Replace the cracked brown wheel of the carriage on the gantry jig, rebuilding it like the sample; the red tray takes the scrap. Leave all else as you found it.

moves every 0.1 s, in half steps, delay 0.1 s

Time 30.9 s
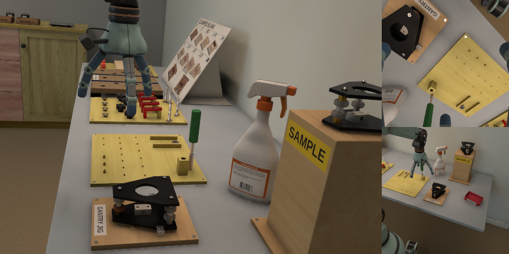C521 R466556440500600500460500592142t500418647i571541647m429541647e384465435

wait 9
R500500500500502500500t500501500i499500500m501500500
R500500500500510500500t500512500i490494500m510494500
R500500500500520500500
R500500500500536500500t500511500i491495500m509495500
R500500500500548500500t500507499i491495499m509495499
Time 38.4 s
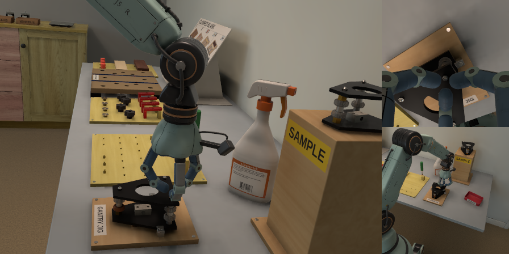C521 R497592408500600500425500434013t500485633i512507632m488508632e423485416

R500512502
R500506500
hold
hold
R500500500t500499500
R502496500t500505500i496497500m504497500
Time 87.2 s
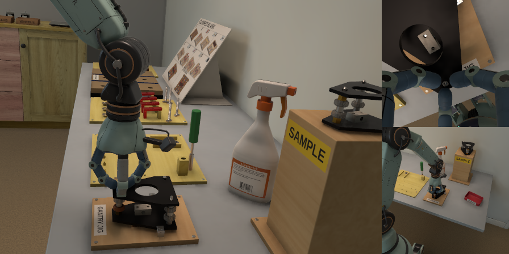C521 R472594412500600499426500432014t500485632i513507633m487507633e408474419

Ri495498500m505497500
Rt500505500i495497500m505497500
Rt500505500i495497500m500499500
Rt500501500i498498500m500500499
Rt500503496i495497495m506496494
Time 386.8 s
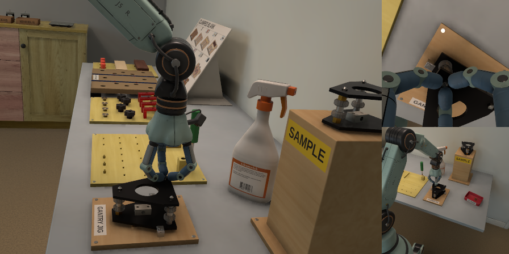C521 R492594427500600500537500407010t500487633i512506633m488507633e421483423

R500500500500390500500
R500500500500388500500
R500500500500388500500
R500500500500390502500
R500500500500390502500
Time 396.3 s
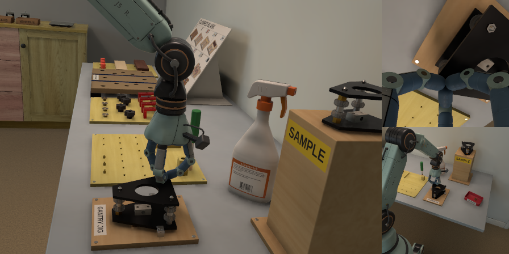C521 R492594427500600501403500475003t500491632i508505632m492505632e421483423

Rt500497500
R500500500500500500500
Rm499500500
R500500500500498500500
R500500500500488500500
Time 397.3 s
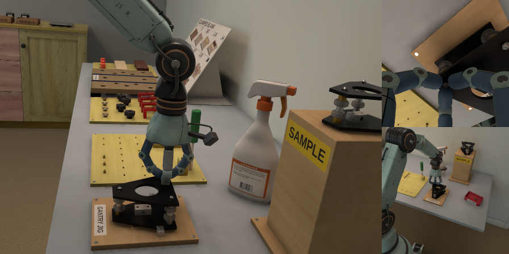C521 R492594427500600500424500435010t500487632i511507633m489506633e421483423

R500500500500382500500
R500500500500384500500
R500500500500384500500
R500500500500384502500
R500500500500384502500
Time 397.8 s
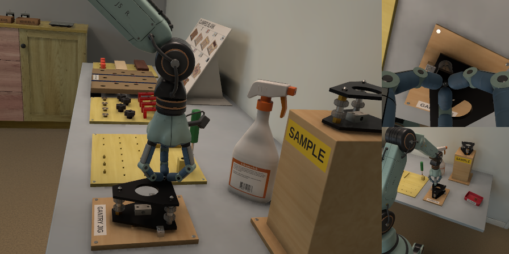C521 R492594427500600500524500403010t500487632i511507633m489506633e421483423

R500500500502382500500
R500500500502386500500
R500500500500384500500
R500500500500384500500
R500500500500382500500
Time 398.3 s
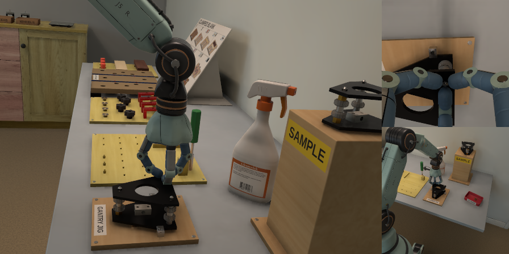C521 R492594427500600500597500477010t500487632i511507633m489506633e421483423

R500500500500384500500
R500500500500386500500
R500500500500382500500
R500500500500390500500t500504500i496497500m504498500
R500500500500420500500
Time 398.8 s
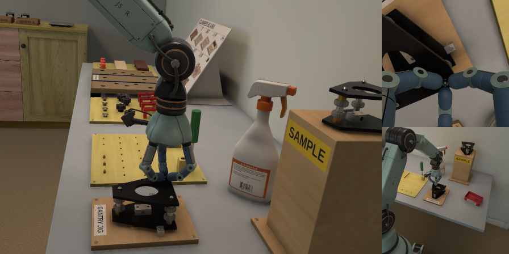C521 R492594427500600500564500577010t500487632i511507633m489506633e421483423

R500500500500458500500t500504500i496497500m504498500
R500500500500492500500t500500501i500500499m505497500
R500502500500522500500t500501499i497498498m503499498
R500502500500564500500t500503498i495497496m505497496
R500502500500600500500m504498496
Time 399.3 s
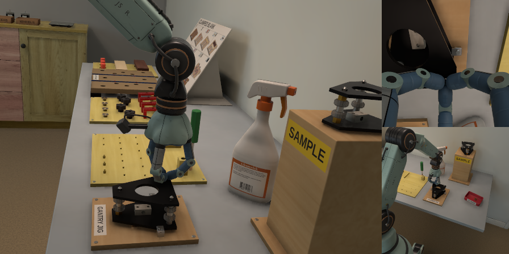C521 R492594427500600500537500593003t500490633i509505633m492505634e421483423

R500502500500616500500t500503498
R500502500500616500500
R500502500500618500500
R500502500500618500500
R500502500500616500500
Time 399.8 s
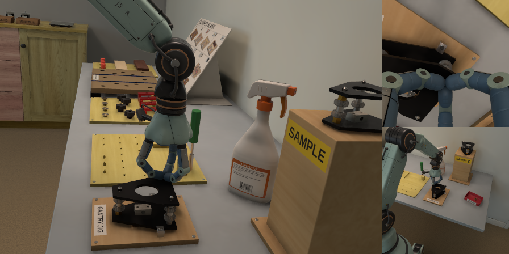C521 R492594427500600500599500516003t500490632i508505632m492504633e421483423

R500502500500616500500
R500502500500618500500
R500502500500618500500
R500502500500618500500
R500502500500616500500
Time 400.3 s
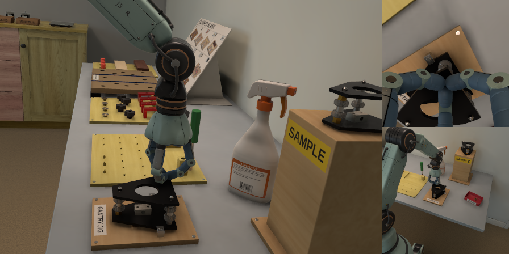C521 R492594427500600500558500419003t500490632i508505632m492504633e421483423

R500502500500618500500
R500502500500618500500
R500502500500616500500
R500502500500618500500i497497498
R500502500500618500500
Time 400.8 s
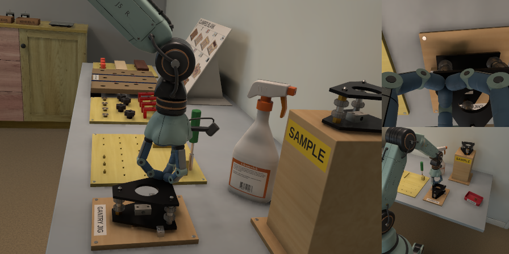C521 R492594427500600500453500412003t500490632i508505632m492504633e421483423

R502502500500612500500m503498497
R502502500500580500500t500501499i499499499m501499499
R502502500500542500500t500499500i501501500m499500500
R500502500500506500500t500496500i503502500m497502500
R500500500500476500500
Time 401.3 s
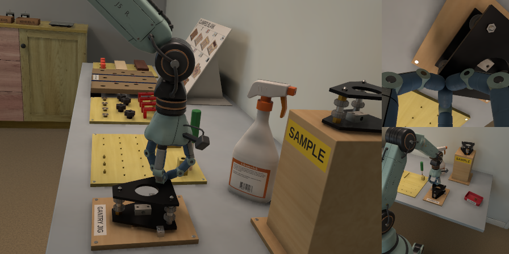C521 R492594427500600500403500474003t500490632i508505632m492505632e421483423

R500500500500436500500m498501500
R502500500500402500500m499501500
R500500500500386500500
R500500500500384500500
R500500500500384500500
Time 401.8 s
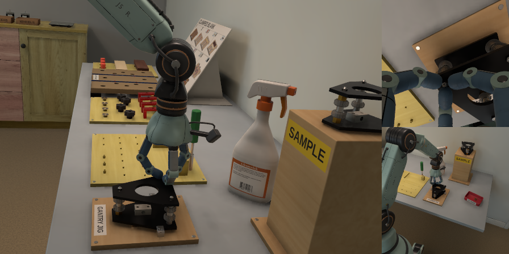C521 R492594427500600500440500420010t500487632i511507632m489506632e421483423

R500500500500384500500
R500500500500384500500i501500500
R500500500502382500500
R500500500502384500500
R500500500500384500500
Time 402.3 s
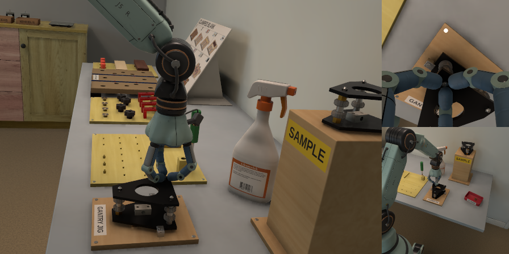C521 R492594427500600500545500410010t500487632i511507632m489507632e421483423

R500500500500384500500
R500500500500382500500
R500500500500382500500
R500500500500384500500
R500500500500384500500t500500501
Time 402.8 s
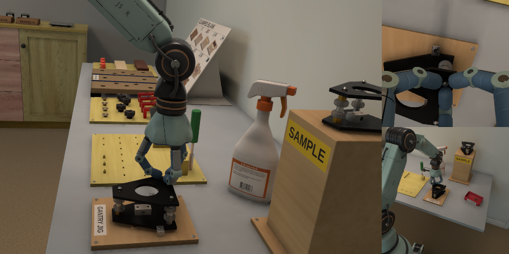C521 R492594427500600500600500500010t500487632i512507632m489507632e421483423

R500500500500382500500
R500500500500384500500
R500500500500390500500t500505500i496498500m504497500
R500500500500422500500
R500500500500458500500t500505500i496498500
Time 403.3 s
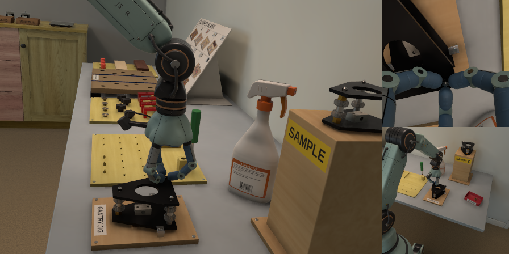C521 R492594427500600500546500589009t500487633i511506632m489506632e421483423

R500500500500482500500t500500499i496498500m501500500
Rt500502498i498498498m503499498
Rt500503497i496497496m505497496
hold
R500502500500502500500i496498497
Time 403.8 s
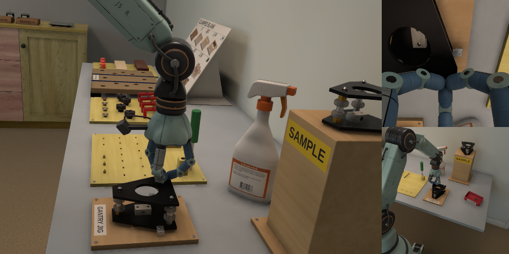C521 R492594427500600500528500596003t500490632i508504632m492505633e421483423

R500502500500510500500t500504498m505497496
R500502500500528500500i495497496m506496496
R500502500500564500500t500505498i494497496m507496495
R500502500500598500500i494496495
R500502500500616500500t500505497i493496495m508495494
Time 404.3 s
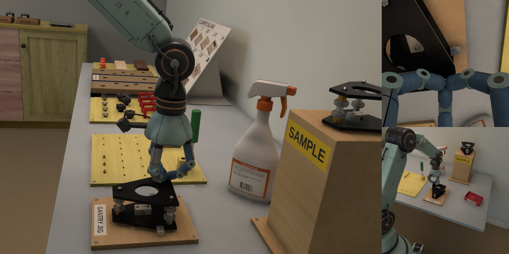C521 R492594427500600500551500586002t500491632i508505632m492504632e421483423

R502502500500618500500t500506496i493495494m509495493
R502502500500618500500i492495493m510494492
R502502500500616500500t500507496i491494493
R500502500500616500500m511494491
R500502500500618500500
